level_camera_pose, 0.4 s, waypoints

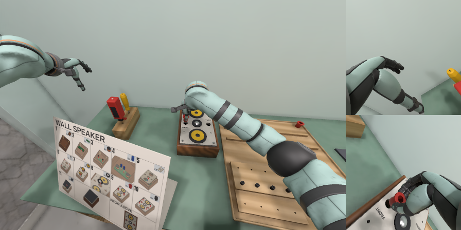R 46 393 428, 0 100 0, -11 0 99, 23, tips 13 21 104, 18 57 105, 3 57 105. L -358 207 462, -2 93 38, 5 38 -92, 81, tips 13 8 104, 18 -86 105, 3 -87 105. Base. Head 9 29. Camera 524, -2 67 74, 100 3 0
R512598357500600500489500599023t500500500i500500500m500500500 L411552365498593538505538408081t500500500i500500500m500500500 B500500500 E500500

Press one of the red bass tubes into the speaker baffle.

R512603357500600500489500599008t500505499i500498499m500497499 Lm500501500
